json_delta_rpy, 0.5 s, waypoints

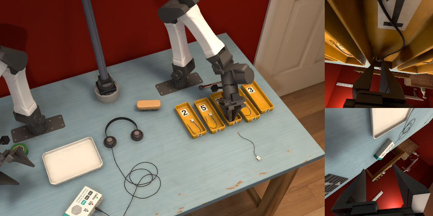R 316 -369 115, 61 55 -57, -23 81 53, 75. L 320 398 18, 63 -9 -77, 14 99 0, 18. Camera 1048 -201 1189, -58 25 -77, 39 92 0

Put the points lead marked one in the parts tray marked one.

{"right": {"position": {"x": 0.0, "y": -0.1, "z": 0.1}}, "left": {"position": {"x": -1.9, "y": -0.8, "z": 41.8}, "rotation": {"roll": -0.8, "pitch": -3.7, "yaw": -0.1}, "grip": 0.62}}
